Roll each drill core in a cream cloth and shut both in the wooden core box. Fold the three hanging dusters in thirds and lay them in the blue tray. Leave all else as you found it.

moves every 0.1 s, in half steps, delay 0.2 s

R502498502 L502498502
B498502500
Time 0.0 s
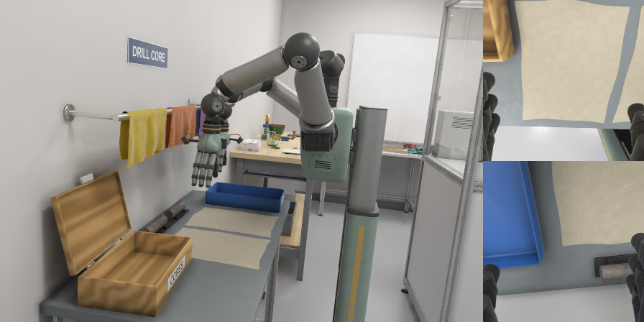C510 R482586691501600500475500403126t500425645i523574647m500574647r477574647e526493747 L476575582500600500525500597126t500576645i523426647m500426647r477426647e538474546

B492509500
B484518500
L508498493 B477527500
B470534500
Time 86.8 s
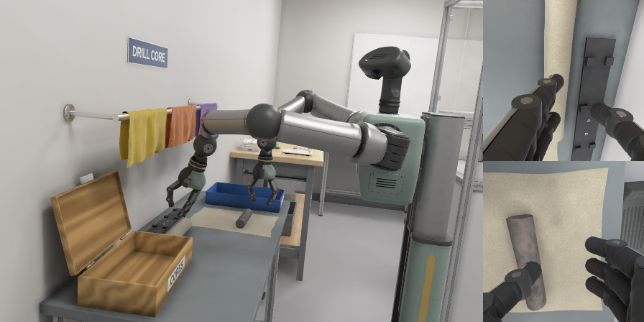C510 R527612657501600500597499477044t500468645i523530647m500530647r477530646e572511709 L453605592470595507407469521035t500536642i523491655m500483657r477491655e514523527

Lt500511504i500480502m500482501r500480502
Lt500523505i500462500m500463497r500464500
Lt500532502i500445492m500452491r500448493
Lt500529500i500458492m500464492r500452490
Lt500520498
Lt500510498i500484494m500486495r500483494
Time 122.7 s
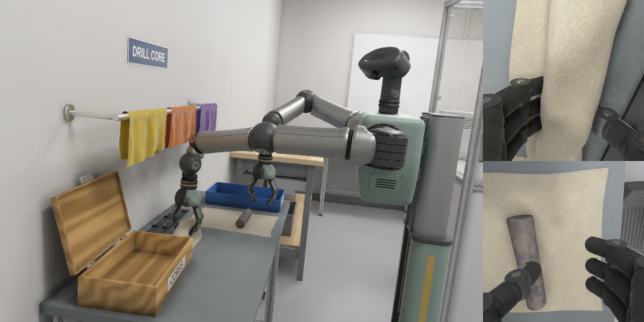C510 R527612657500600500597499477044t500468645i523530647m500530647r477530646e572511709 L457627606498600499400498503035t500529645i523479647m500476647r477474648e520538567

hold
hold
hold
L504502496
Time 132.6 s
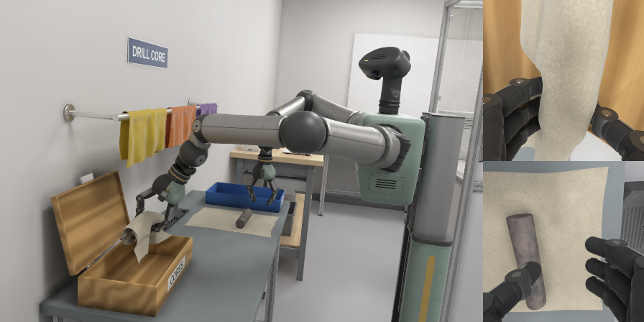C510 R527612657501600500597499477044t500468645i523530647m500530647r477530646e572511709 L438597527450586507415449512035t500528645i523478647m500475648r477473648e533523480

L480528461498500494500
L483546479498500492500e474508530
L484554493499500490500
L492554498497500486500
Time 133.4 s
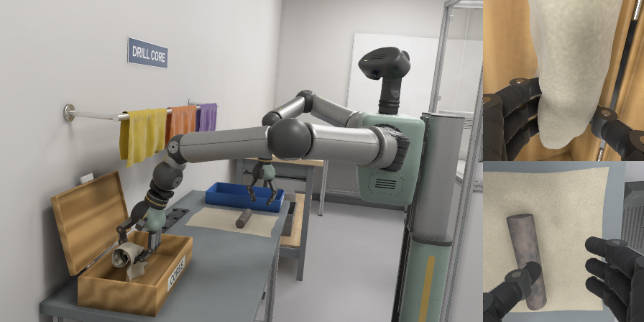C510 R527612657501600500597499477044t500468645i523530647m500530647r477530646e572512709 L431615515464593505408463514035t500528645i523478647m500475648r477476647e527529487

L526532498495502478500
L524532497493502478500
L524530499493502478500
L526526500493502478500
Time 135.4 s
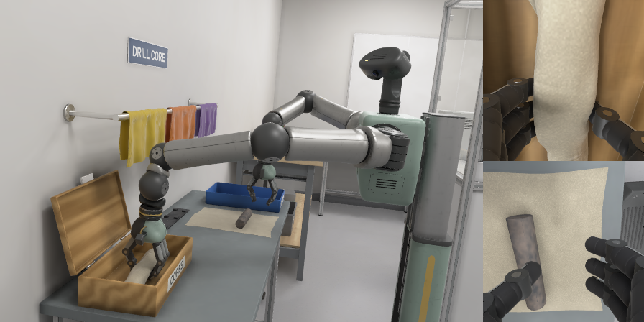C510 R527612657500600500597499477044t500468645i523530647m500530647r477530646e572512709 L440626514492600501401492514034t500529645i523476647m500477647r477478646e517534507

L510514501497504492500
L510514501
L508516500
hold
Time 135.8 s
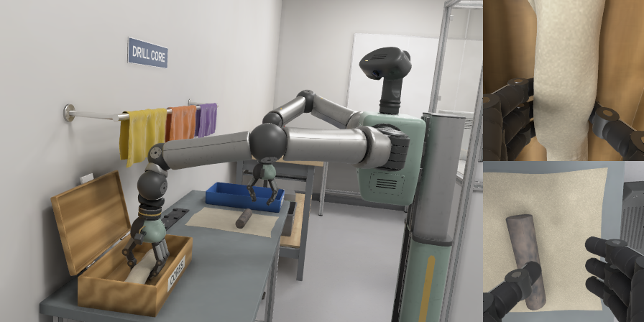C510 R527612657500600500597500477044t500468645i523530647m500530647r477530646e572512709 L440626514495600500401495516034t500529645i523476647m500477647r477478646e516535511

L508514498
hold
hold
hold
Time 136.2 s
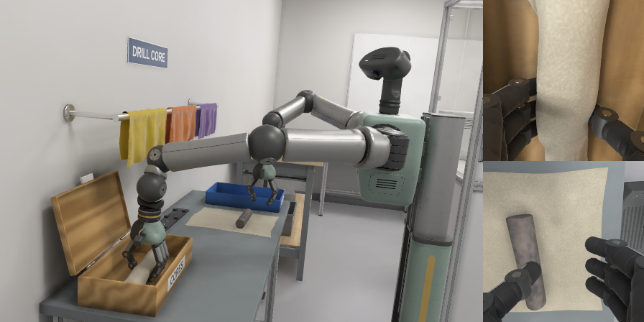C510 R527612657501600500597499477044t500468645i523530647m500530647r477530646e572512709 L440627514496600500401496516031t500528645i523478647m500478647r477479646e516536512

hold
hold
L504498500
hold
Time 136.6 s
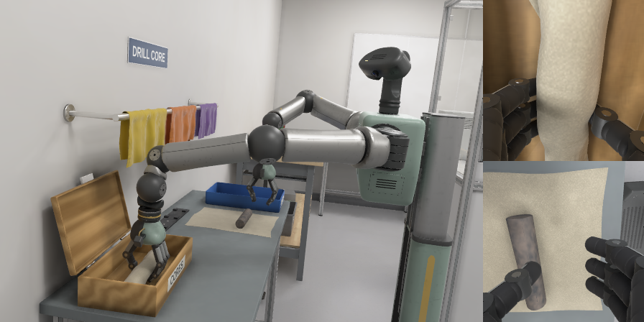C510 R527612657500600500597499477044t500468645i523530647m500530647r477530646e572512709 L440627514496600500401496516031t500528645i523478647m500478647r477479646e516536512

hold
hold
Li500519494m500518494r500518494
Lt500475491i500511496m500511496r500510496
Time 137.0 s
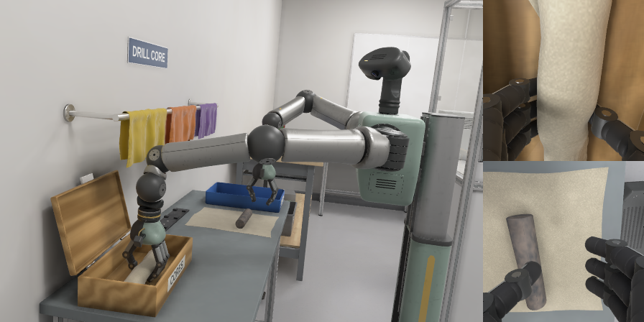C510 R527612657501600500597499477044t500468645i523530647m500530647r477530646e572512709 L440627514496600500401496516031t500528645i523478647m500478647r477479646e516536513

Lt500495498i500497499m500496499r500496499
Lt500509500i500487500m500486500r500486500
Lt500513500i500485500m500485500r500484500
Lt500514500i500485500m500485500
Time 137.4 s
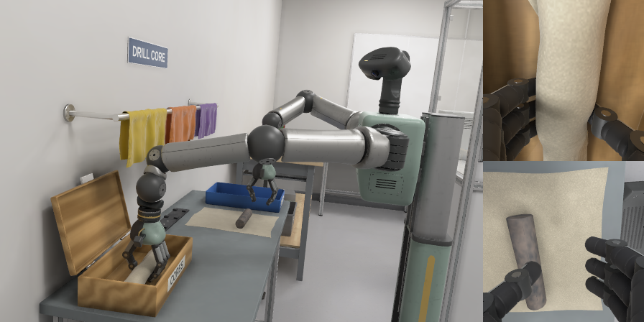C510 R527612657501600500597499477044t500468645i523530647m500530647r477530646e572511709 L440627514496600500401496516033t500527644i523476646m500476646r477476646e516536513

Lt500508500i500489500m500489500r500491500
Lt500503500m500495500r500496500
Li500500501m500500501r500499500
Lt500499500i500502500m500502500r500501500
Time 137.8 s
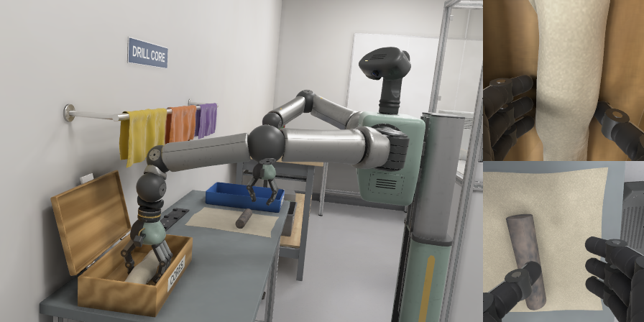C510 R527611657500600500597499477044t500468645i523530647m500530647r477530646e572511709 L440627514496600500401496516061t500539644i523461646m500461646r477462646e516536513

hold
Li500502500m500502500
Li500502500m500502500
Li500503500m500503500
hold
hold
Li500502500
Li500502500
Lm500503500
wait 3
L504490500500500502500i500501500
L504480502
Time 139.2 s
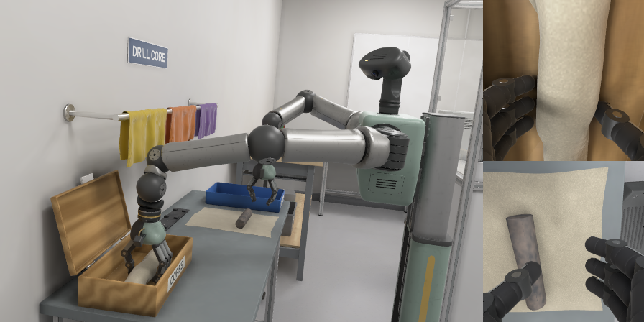C510 R527612657501600500597499477044t500468645i523530647m500530647r477530646e572512709 L440627514496600500401496516058t500539644i523464647m500463646r477462646e516536513

L504472500500498502500i500499500m500500501
L504466500502498504500m500499500
L504464500m500498500
L504464500
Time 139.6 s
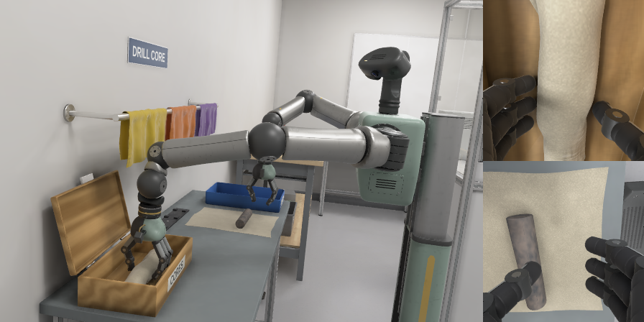C510 R527612657501600500597499477044t500468645i523530647m500530647r477530646e572512709 L440624514495600500401495516056t500539644i523464647m500465647r477462646e516534511

L502466502500498502500m500499500
L502470502
L504482500
hold
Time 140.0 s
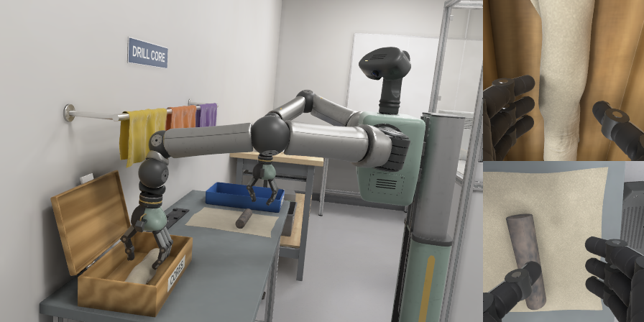C510 R527612657501600500597499477044t500468645i523530647m500530647r477530646e572511709 L440617514493600500401493515058t500539644i523463647m500463647r477462646e517529508

hold
hold
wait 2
L504496504
L504496506
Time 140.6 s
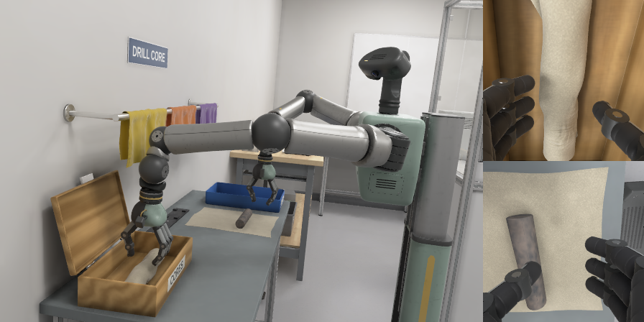C510 R527612657501600500597499477044t500468645i523530647m500530647r477530646e572512709 L440615514493600500401493514058t500539644i523463647m500463647r477462646e518528507

L502496506
hold
hold
hold
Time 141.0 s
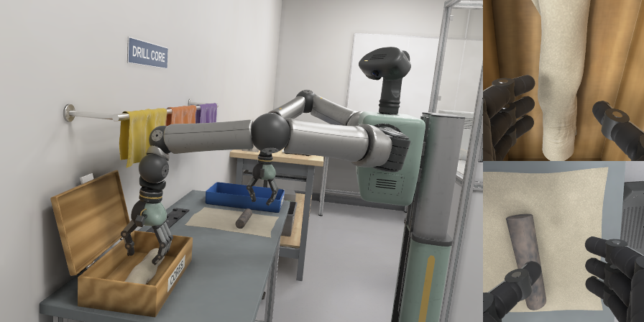C510 R527612657501600500597499477044t500468645i523530647m500530647r477530646e572512709 L439615515493600500401493514058t500539644i523463647m500463647r477462646e517528508

L506498498502500502500t500497500i500503500m500503500r500503500
L508496498t500495500i500505500m500505500r500505500
L508496498m500505500
L508496500t500495500i500505500m500505500r500505500
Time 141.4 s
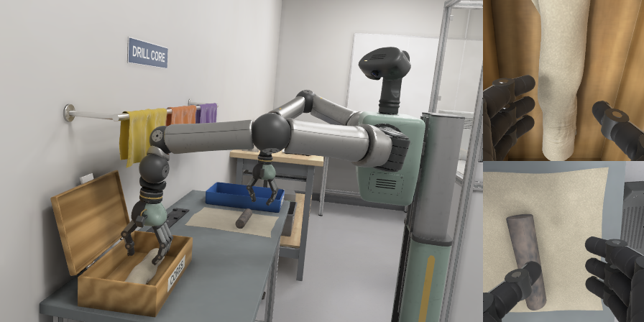C510 R527612657501600500597499477044t500468645i523530647m500530647r477530646e572512709 L440615515492600501401492514056t500538644i523464647m500464647r477463646e518528507

L508496500t500495500i500505500m500505500r500505500
L508496500i500505500m500505500
L508496498t500496500i500505500m500505500r500504500
L508494498t500496500i500505500m500505500r500504500
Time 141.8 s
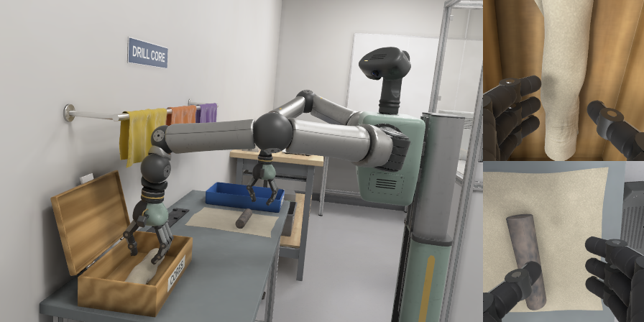C510 R527612657501600500597499477044t500468645i523530647m500530647r477530646e572512709 L440614514492600501401492514045t500533645i523470647m500470647r477469646e518527505

L508494500t500496500i500505500m500505500r500504500
L508496500t500496500i500505500m500505500r500504500
L510496499t500496500i500505500m500505500r500504500
L510496499t500496500i500505500m500505500r500504500
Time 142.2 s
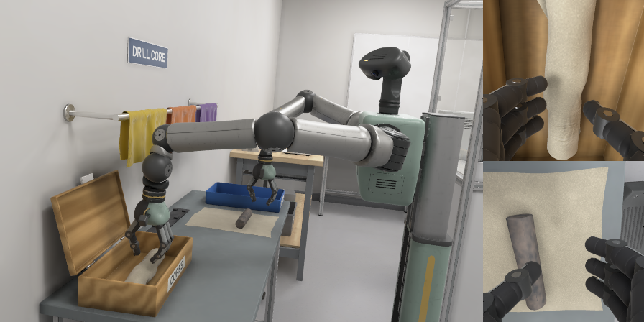C510 R527612657501600500597499477044t500468645i523530647m500530647r477530646e572512709 L441614514492600501401492514035t500529645i523476647m500476647r477474646e519527503

L508496500502500502500t500496500i500505500m500505500r500504500
L508496500t500496500i500505500m500505500r500504500
L508496498t500496500i500505500m500505500r500504500
L508496498t500496501i500505500m500505500r500504501
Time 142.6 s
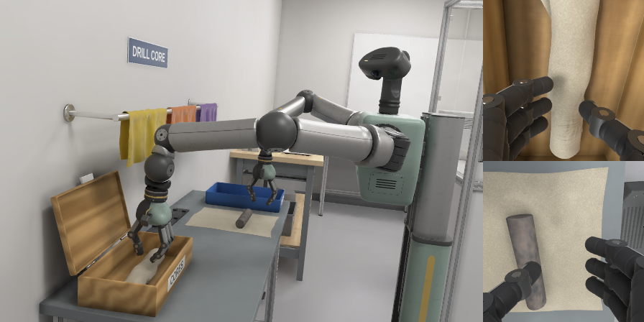C510 R527612657501600500597499477044t500468645i523530647m500530647r477530646e572512709 L443613514491600502401491514025t500524645i523482647m500481647r477478646e520526501

L508496500t500496501i500505500m500505500r500504501
L506496500t500496500i500505500m500506500r500505500
L506496500t500495500i500505500m500506500r500506500
L508496500t500494500i500505500m500506500r500506500
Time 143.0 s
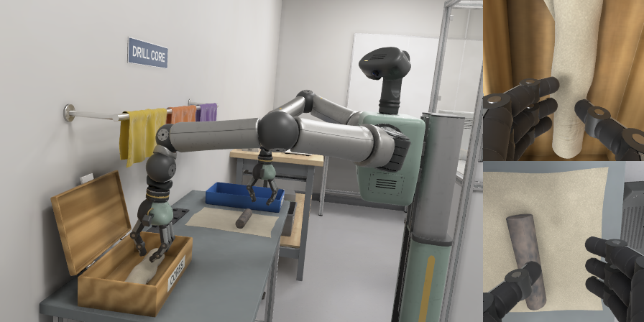C510 R527612657501600500597499477044t500468645i523530647m500530647r477530646e572512709 L444613514491600502401491514015t500520645i523487647m500487647r477482647e521526499

L506496500i500505500m500506500r500505500
Lt500495500i500505500r500506500
Lt500494500r500506500
Lt500494500r500506500
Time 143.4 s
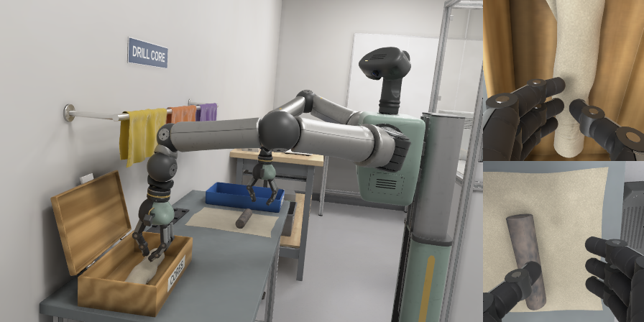C510 R527612657501600500597499477044t500468645i523530647m500530647r477530646e572512709 L444613513491600502401491514003t500515645i523493647m500494647r477489647e521526498

L504498500t500494500
L508504498t500498499m500501499r500502499
L512510497500502500500t500495498i500503499m500504499r500503499
L514512495498502500500t500496498i500502499m500504498
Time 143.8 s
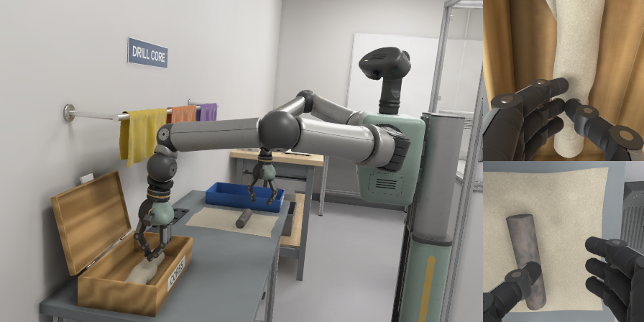C510 R527612657501600500597499477044t500468645i523530647m500530647r477530646e572512709 L444613513491600502401491514000t500510646i523496647m500494647r477495647e521526498

L516512497498500498500
L514514497
L510516499m500503499
L506518498
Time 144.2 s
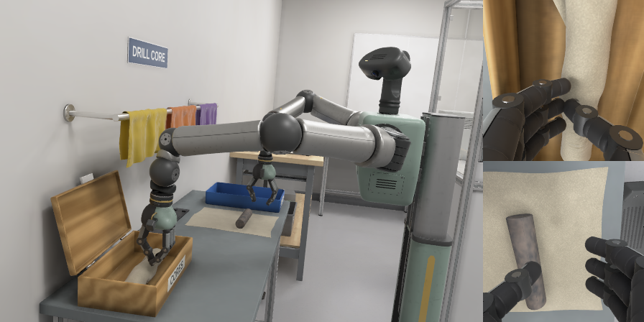C510 R527612657501600500597499477044t500468645i523530647m500530647r477530646e572512709 L447616512492600501401492515000t500509645i523498646m500495647r477497646e522527496

L504516500
hold
Li500502500m500506499
Lt500494497i500503499m500507498r500502499
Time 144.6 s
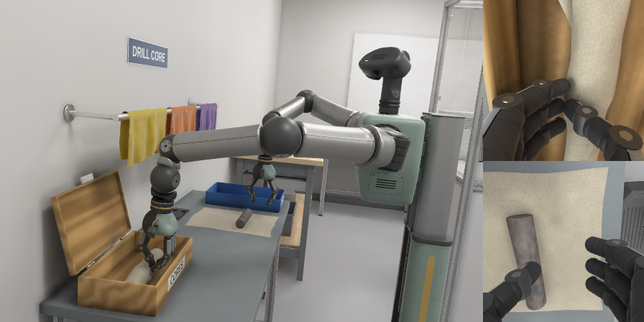C510 R527612657501600500597499477044t500468645i523530647m500530647r477530646e572512709 L447620512493600501401493515000t500509645i523498646m500494647r477497646e522529495

Lt500490495i500505498m500509496r500504498
L504498500m500509496
L504500500
L502502500t500491496
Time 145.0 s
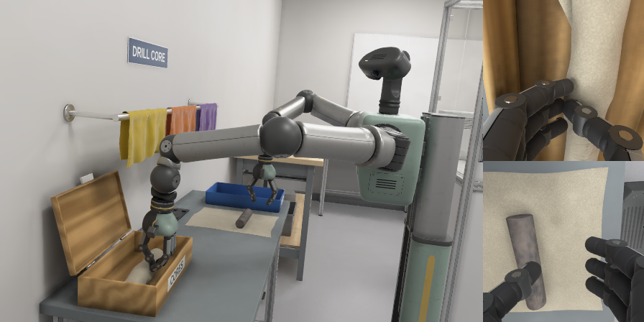C510 R527612657501600500597499477044t500468645i523530647m500530647r477530646e572512709 L447620512493600501401492515000t500508644i523501645m500495648r477500645e522529495

L496500502
L492498503
L490498503
L488498503500500502500
